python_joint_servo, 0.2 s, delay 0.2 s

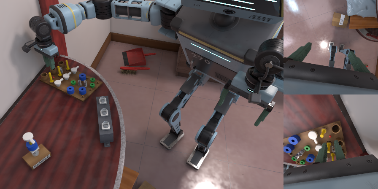R joints 111 72 -75 66 86 -86 -15, 521 -631 92, -1 0 -100, 12 -99 0, 22. L joints 151 53 -83 131 116 -99 81, 380 206 297, 0 0 -100, 0 -100 0, 110. Torso joints 210. Base. Camera 961 229 805, -59 -40 -70, -63 77 9
right.servo_j([1.932, 1.265, -1.307, 1.143, 1.495, -1.510, -0.254])
right.gripper.move(0.022)
left.servo_j([2.630, 0.922, -1.451, 2.287, 2.031, -1.730, 1.416])
left.gripper.move(0.110)
torso.move(0.210)
base.move(0.000, 0.000, 0.000)

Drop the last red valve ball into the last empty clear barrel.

right.servo_j([1.868, 1.248, -1.312, 1.126, 1.500, -1.440, -0.255])
